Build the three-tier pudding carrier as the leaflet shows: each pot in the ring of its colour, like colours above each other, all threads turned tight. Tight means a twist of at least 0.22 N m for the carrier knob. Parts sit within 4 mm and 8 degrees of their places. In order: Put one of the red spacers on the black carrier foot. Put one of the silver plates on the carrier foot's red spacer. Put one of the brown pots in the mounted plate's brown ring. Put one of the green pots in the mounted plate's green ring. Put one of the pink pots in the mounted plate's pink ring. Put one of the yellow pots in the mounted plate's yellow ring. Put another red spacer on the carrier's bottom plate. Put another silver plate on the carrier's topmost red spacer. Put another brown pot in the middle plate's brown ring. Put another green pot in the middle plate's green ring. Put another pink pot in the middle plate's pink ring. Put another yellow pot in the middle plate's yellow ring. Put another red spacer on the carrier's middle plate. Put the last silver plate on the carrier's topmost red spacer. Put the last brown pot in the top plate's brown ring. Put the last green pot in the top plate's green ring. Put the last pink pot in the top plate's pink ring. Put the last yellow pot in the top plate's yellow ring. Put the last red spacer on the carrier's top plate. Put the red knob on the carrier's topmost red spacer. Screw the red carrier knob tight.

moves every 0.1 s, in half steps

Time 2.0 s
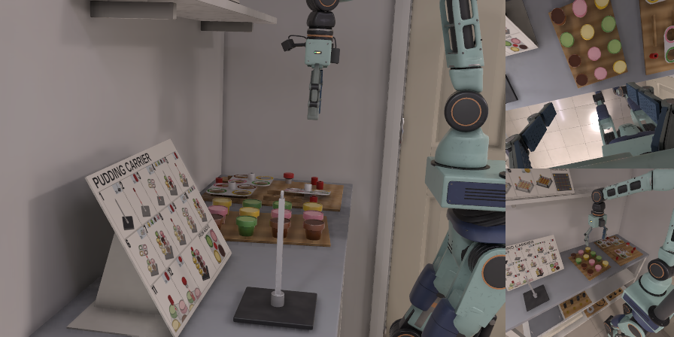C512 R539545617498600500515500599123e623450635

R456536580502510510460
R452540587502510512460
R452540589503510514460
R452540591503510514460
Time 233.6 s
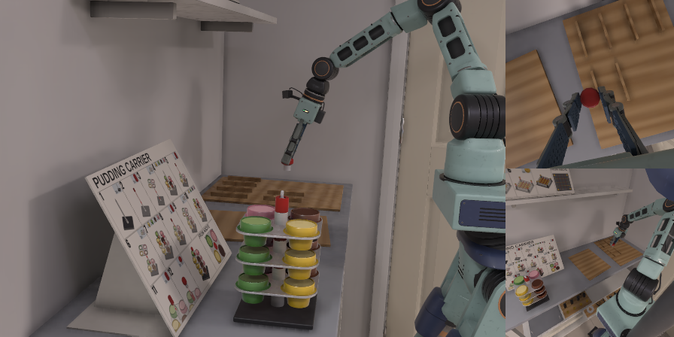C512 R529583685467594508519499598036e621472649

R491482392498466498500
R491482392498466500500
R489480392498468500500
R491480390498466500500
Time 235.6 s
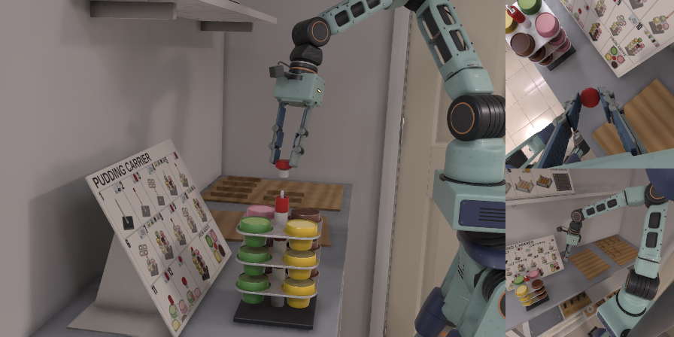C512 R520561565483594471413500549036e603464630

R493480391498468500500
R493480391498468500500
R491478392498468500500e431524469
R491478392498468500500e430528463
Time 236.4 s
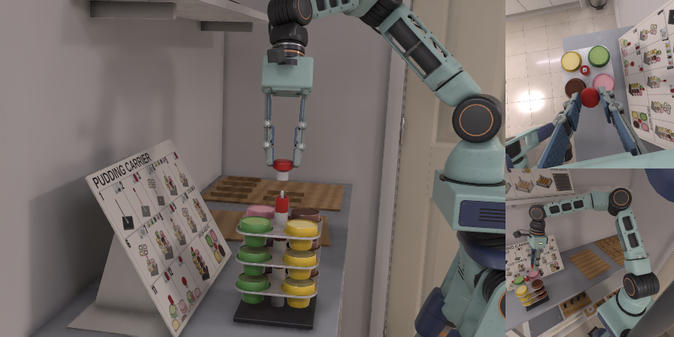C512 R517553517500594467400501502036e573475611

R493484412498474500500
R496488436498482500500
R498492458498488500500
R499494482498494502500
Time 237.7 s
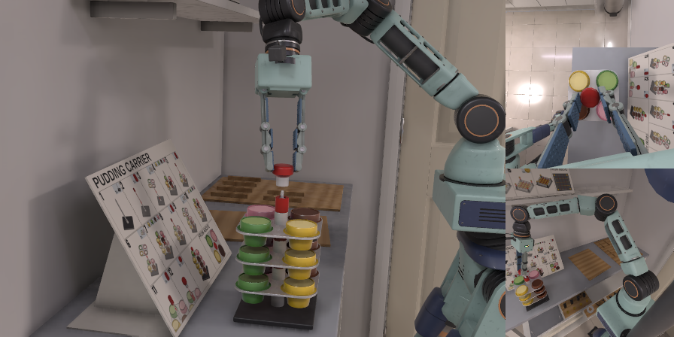C512 R516553504504594466401500489036e564481599

R502510498
R500510500
R500510500
R500510500
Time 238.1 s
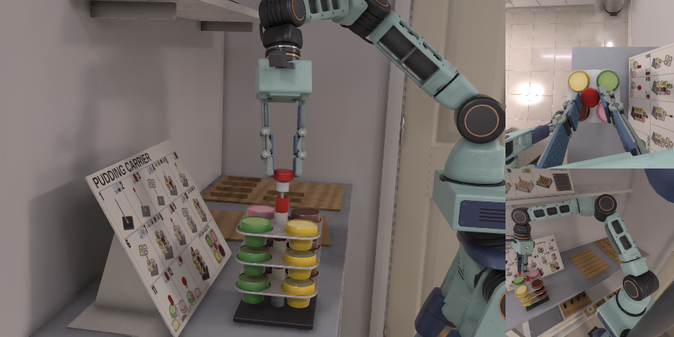C512 R516555503504594466401500489036e564481599

R500510500
R500500500
hold
hold
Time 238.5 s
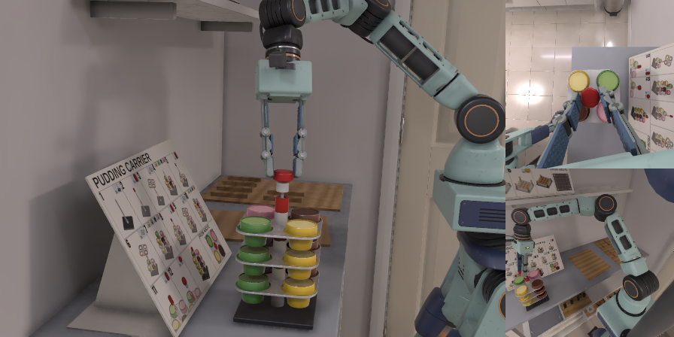C512 R516555503504594466401500489036e564481599

hold
hold
hold
hold
R500502500
hold
R500504500
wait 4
R500506502
R502504500
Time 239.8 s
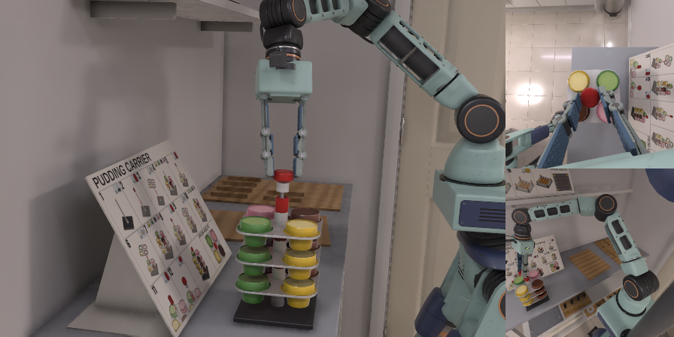C512 R516555504503594466401500489036e564481599

R502504498
R500504498
R498504498
hold
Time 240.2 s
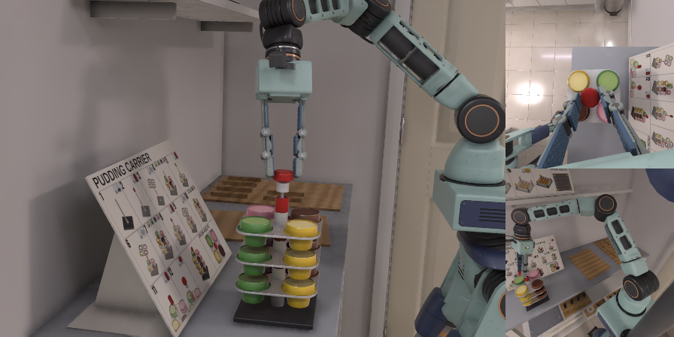C512 R516555503504594466401500489036e564481599

hold
R496504501
R498504502
hold
hold
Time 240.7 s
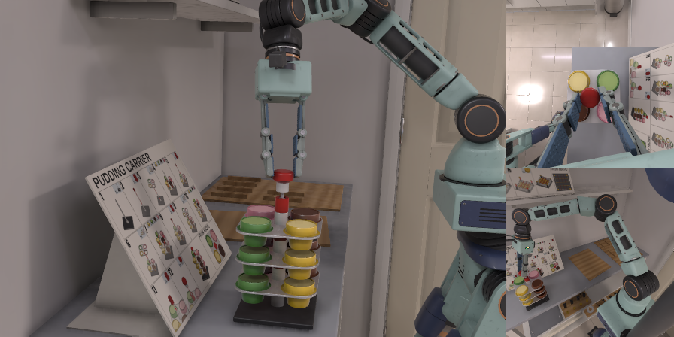C512 R516555504504594466401500489036e564481599

R501504504
R503504504
hold
R504504499
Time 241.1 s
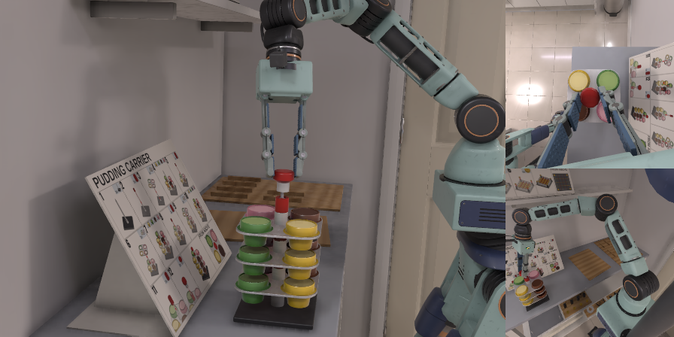C512 R517555504503594466401499489036e564481600

R504504497
R501506496
R501504494
R499504494
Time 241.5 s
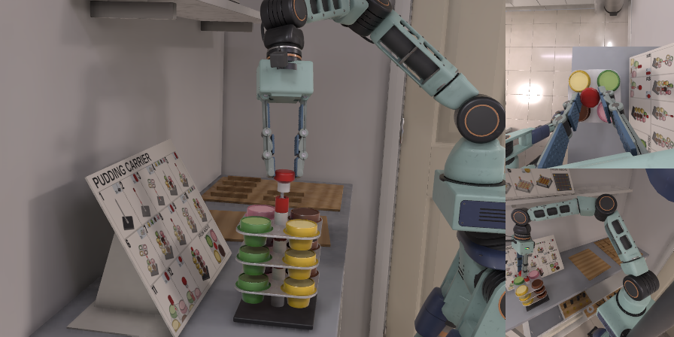C512 R517555503504594466401500489036e564481599

R497504494
R497504494
R495504497
R494504501
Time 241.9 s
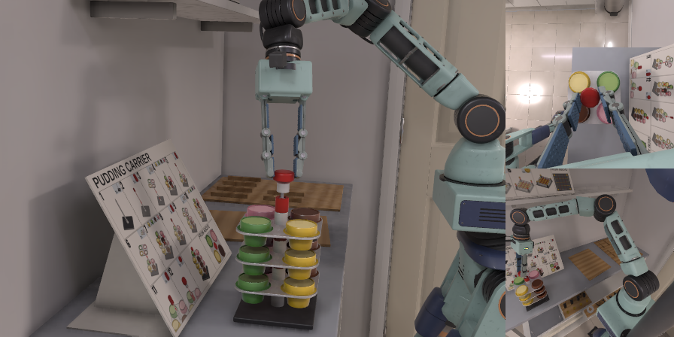C512 R516555503504594466401500489036e564481598

R493504504
R495504505
R495506507
R497504507
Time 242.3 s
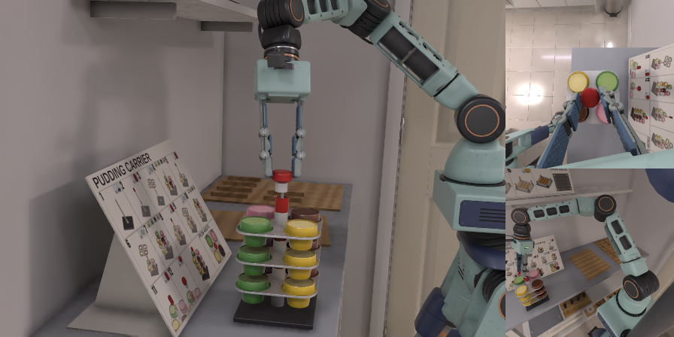C512 R516555503504594466401500489036e563481599

R499504506
R501504506
hold
R501504504
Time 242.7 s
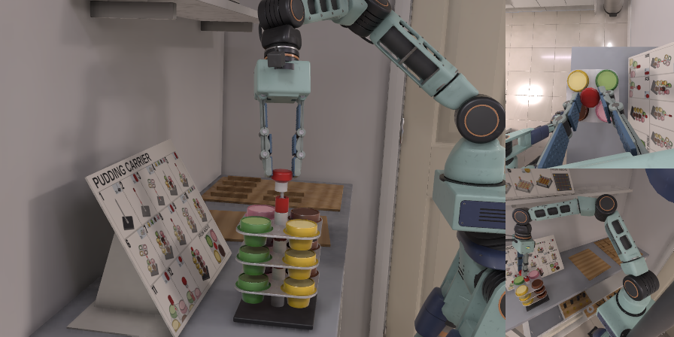C512 R516555504504594466401500489036e564481599

R503504504
R504504501
R504504501
R500504502
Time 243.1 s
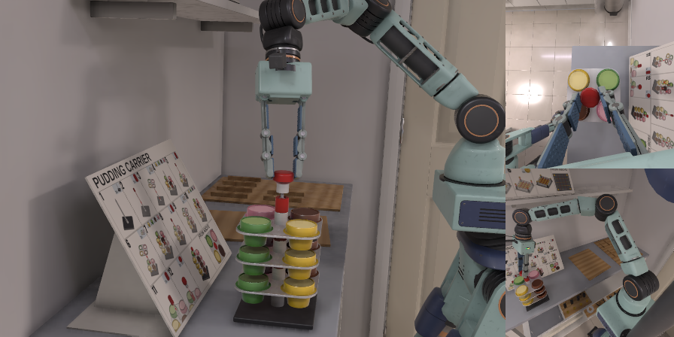C512 R516555504504594466401500489036e564481600

hold
R498502502
R500504500
R500504500500500500500
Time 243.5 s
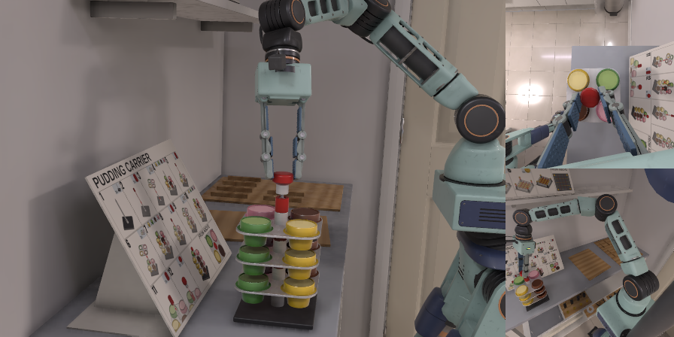C512 R516556504504594466401500489036e564481600

R500504500
R500504500
R500504500498500500500
R500504500
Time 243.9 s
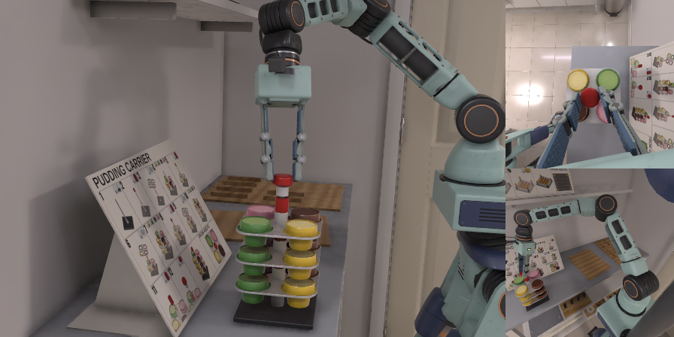C512 R516557504504594465401500489036e564481600

hold
R500506500500500500500
R500506500500500498500
hold
hold
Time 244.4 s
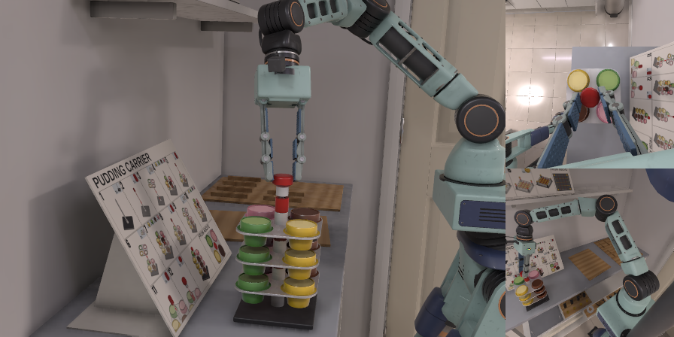C512 R516557504504593465401500489035e564482601

R500504500
hold
R500500500500500500500
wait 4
R500500500500500500511
hold
hold
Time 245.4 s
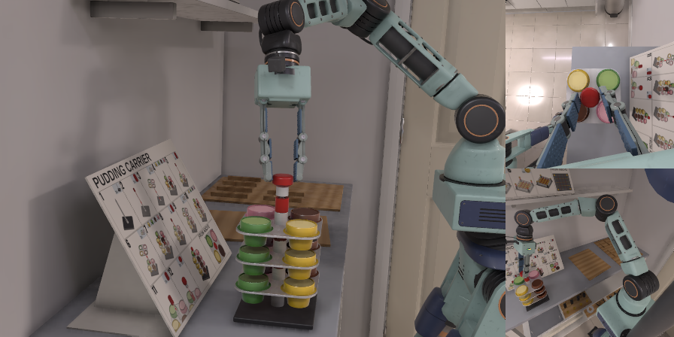C512 R516557504504593465401500489045e564481601

hold
hold
R500502498506500501500
R500502498515500501500
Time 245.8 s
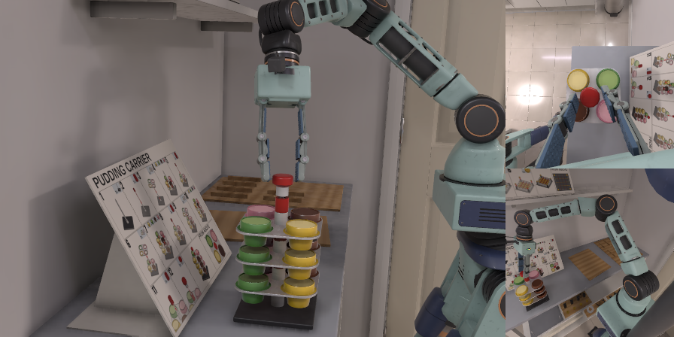C512 R516557504504594466401500489047e564481599

R501504496525500503500
R501504496531500504500
R500500500496500499500
hold
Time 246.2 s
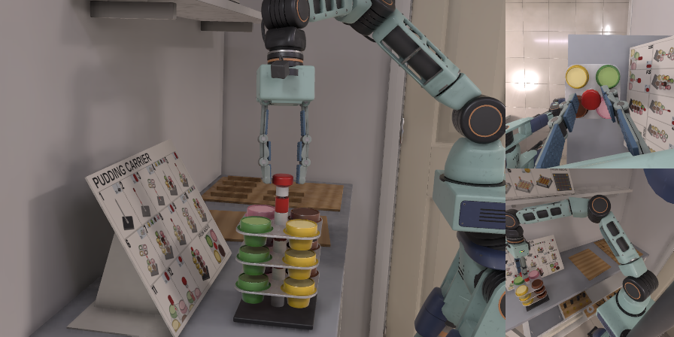C512 R517558502503597477401501488047e564480592

hold
hold
hold
R498500502506500501500
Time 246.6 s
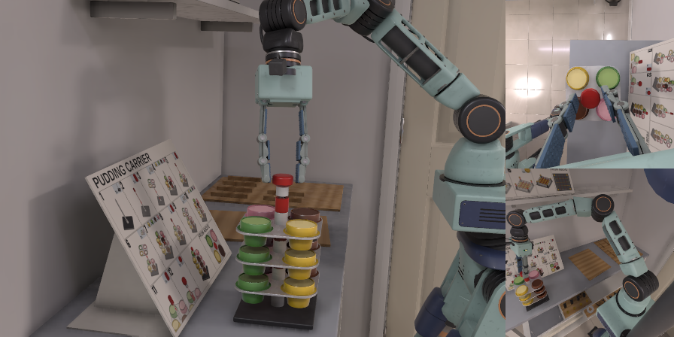C512 R516557504504596473401501488047e564480595

R498500500513500502500
R501502496519500502500
R502504498525500503500
R502502498525502505500
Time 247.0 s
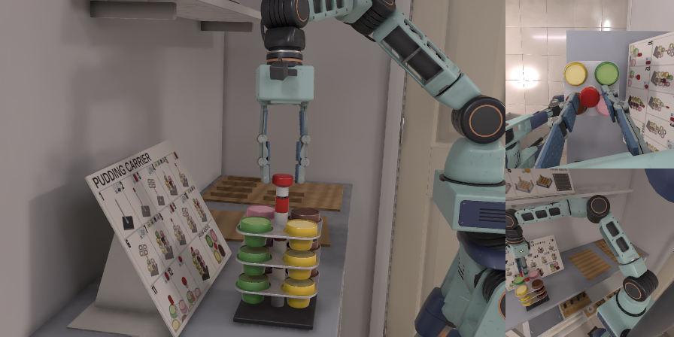C512 R516558504502599486401501488047e564480586

R501502496524500506500
R502500498517500503500
R502502500511498502500
R500502502506484501500
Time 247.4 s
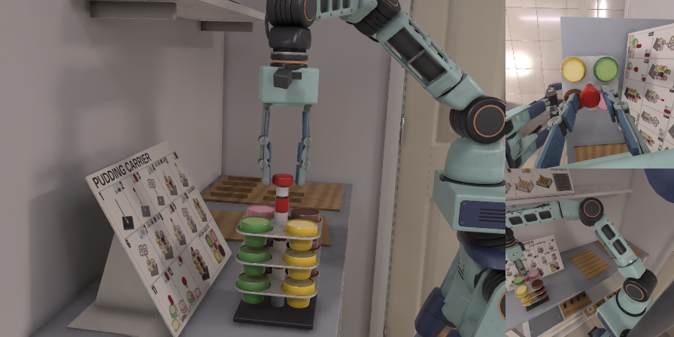C512 R517558503500600499401500488047e564481577

R500500500502466500500
R500500500500446500500e487514509
R500500502500428500500
R500500500500414500500
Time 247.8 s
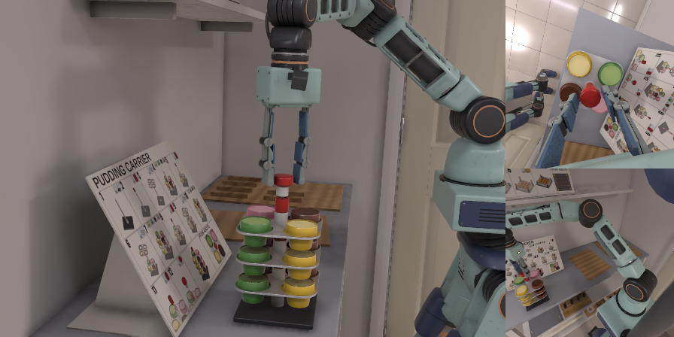C512 R517558503500600500413500451047e562484579

R500500498500406500500
R498502500502402500500e482522510
R498500500502402500500
R500500500500402500500
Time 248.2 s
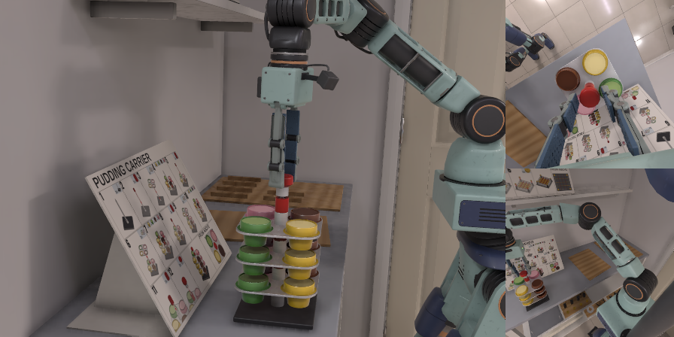C512 R516558503500600500468500405047e559488580

R500500500500402500500e485522509
R500500502502410500500
R500502500502420500500
R500500500500438500500
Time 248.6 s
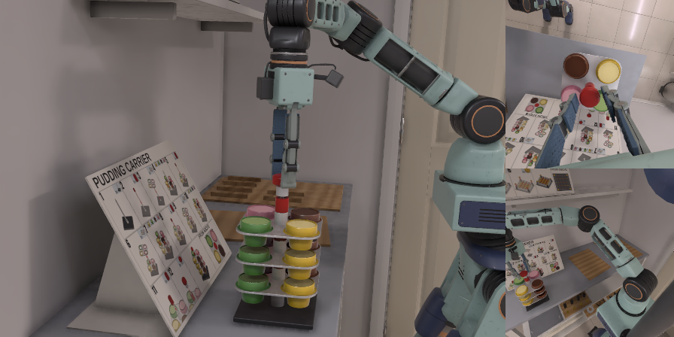C512 R516558503500600500535500407047e556492581

R500500500500456500500
R500500500500476500500
hold
hold
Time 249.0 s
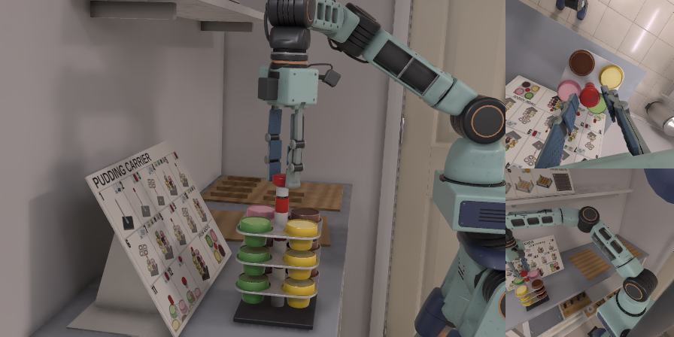C512 R516558503500600500554500416047e555493582

R500500500500502500481
hold
R500500500500500500500
hold
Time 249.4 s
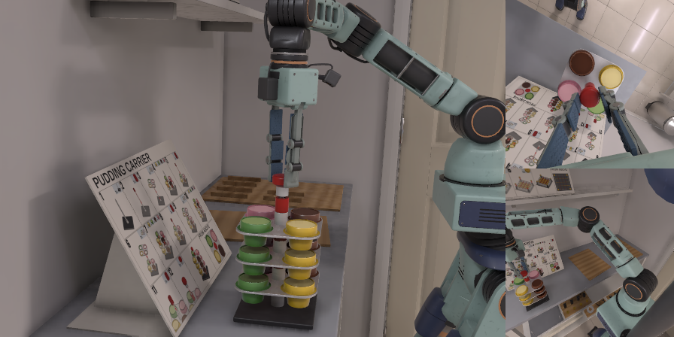C512 R516558503500600500554500416037e555492582

R500500500500502500500
R500500500500516500500e498502502
R500502500500534500500
R500502500500554500500
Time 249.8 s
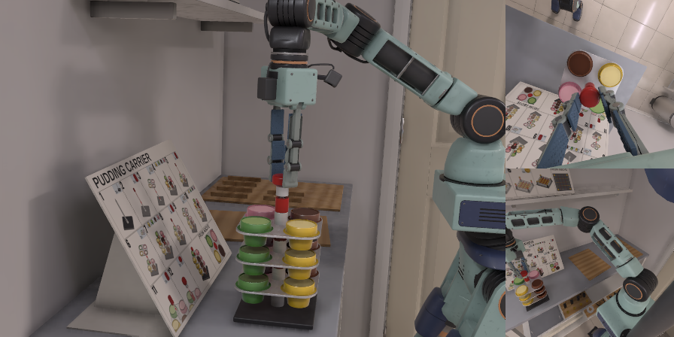C512 R516558503500600500543500410037e555492582

R500502500500572500500
R500502500498588500500e512482498
R500500500498600500500
R500500500498602500500
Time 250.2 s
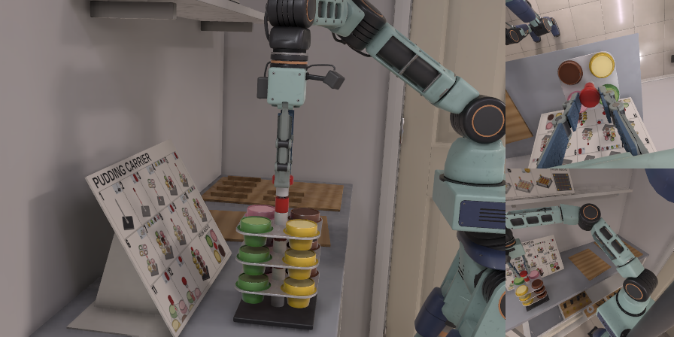C512 R516558503500600500480500402037e558488581

R502500500500604500500e515482493
R502500500500604500500
R502500500500602500500
R502500500500602500500
